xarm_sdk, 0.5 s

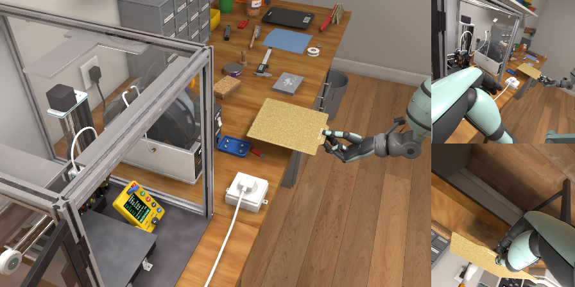R 338 -577 75, 97 1 26, 26 0 -97, 0, tips 15 41 124, 24 50 126, 6 51 124, -10 42 56. L 334 168 303, -47 -60 -65, -77 63 -2, 96, tips 15 12 123, 21 -106 124, 4 -106 125, -13 -107 122. Camera 283 348 812, 30 -69 -66, -92 -40 0
right.set_servo_cartesian([338.4, -576.7, 75.2, -75.1, -0.1, -89.2])
right.set_gripper_position(0)
right.move_thumb(15.0, 41.0, 123.7)
right.move_index(24.0, 50.3, 125.6)
right.move_middle(6.0, 51.3, 124.3)
right.move_ring(-10.1, 42.1, 56.0)
left.set_servo_cartesian([333.9, 167.6, 302.8, -178.3, -49.6, -130.6])
left.set_gripper_position(850)
left.move_thumb(15.0, 12.0, 123.1)
left.move_index(21.1, -105.7, 124.2)
left.move_middle(4.0, -106.2, 125.3)
left.move_ring(-12.6, -106.9, 121.5)

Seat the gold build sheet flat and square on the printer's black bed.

right.set_servo_cartesian([312.8, -491.5, 97.6, -71.9, 0.0, -79.9])
right.move_thumb(22.2, 83.7, 94.6)
right.move_index(16.1, 25.8, 111.7)
right.move_middle(4.1, 30.8, 110.6)
right.move_ring(-10.1, 42.2, 55.9)
left.set_servo_cartesian([333.8, 167.8, 302.8, -178.4, -49.7, -130.5])
left.move_thumb(15.0, 11.9, 123.1)
